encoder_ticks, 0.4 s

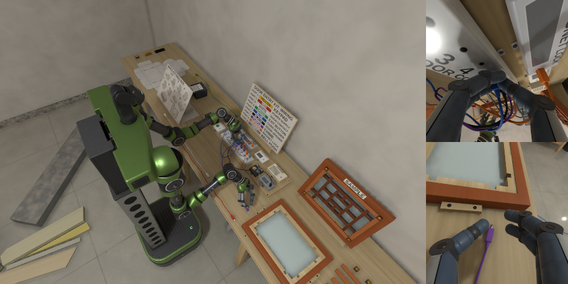R joints 2 -4 123 -32 -84 144, 439 -398 72, -17 -75 -64, -95 -4 30, 22, tips 0 -20 145, 12 19 146, -12 19 146. L joints -3 27 78 55 -66 160, 668 14 67, -8 -64 -77, 85 -45 28, 0, tips 0 9 144, 12 3 142, -12 -12 146. Torso joints 559. Base. Camera -28 -755 1360, 33 52 -79, 85 -53 0
2074,2002,3449,1685,1094,3687,22,0,-20,145,12,19,146,-12,19,146,2009,2359,2934,2670,1295,3866,0,0,9,144,12,3,142,-12,-12,146,559,0,0,2048

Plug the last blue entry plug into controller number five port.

2074,2004,3448,1685,1092,3686,22,0,-20,145,12,18,147,-12,19,147,2005,2357,2918,2670,1304,3855,0,0,-12,133,12,11,137,-12,13,133,558,0,0,2048
